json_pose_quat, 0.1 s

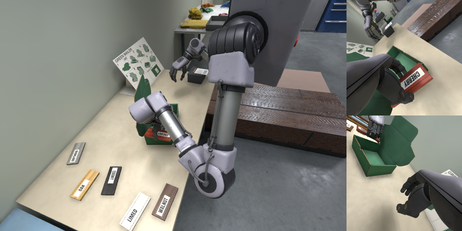R 450 -151 133, 9 15 -98, 49 85 17, 31, tips 14 24 124, 23 70 125, 5 70 125, -13 71 121, -33 70 110. L 303 270 117, 3 12 -99, -21 97 12, 50, tips 15 -13 124, 23 -79 126, 5 -78 126, -13 -75 122, -33 -72 110. Base. Camera -71 652 714, 43 -59 -68, -84 -53 -7
{"right": {"position": [0.450, -0.151, 0.133], "rotation": [0.025, 0.256, 0.963, 0.083], "gripper": 0.031, "thumb": [0.014, 0.024, 0.124], "index": [0.023, 0.070, 0.125], "middle": [0.005, 0.070, 0.125], "ring": [-0.013, 0.071, 0.121], "little": [-0.033, 0.070, 0.110]}, "left": {"position": [0.303, 0.270, 0.117], "rotation": [0.024, -0.103, 0.993, 0.060], "gripper": 0.050, "thumb": [0.015, -0.013, 0.124], "index": [0.023, -0.079, 0.126], "middle": [0.005, -0.078, 0.126], "ring": [-0.013, -0.075, 0.122], "little": [-0.033, -0.072, 0.110]}, "base": [0.000, 0.000, 0.000]}

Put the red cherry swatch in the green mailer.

{"right": {"index": [0.022, 0.070, 0.125], "ring": [-0.013, 0.070, 0.121]}, "left": {"position": [0.330, 0.223, 0.120], "rotation": [0.028, -0.174, 0.984, 0.018], "gripper": 0.036, "thumb": [0.017, -0.037, 0.120], "index": [0.022, -0.065, 0.124], "middle": [0.005, -0.068, 0.123]}}
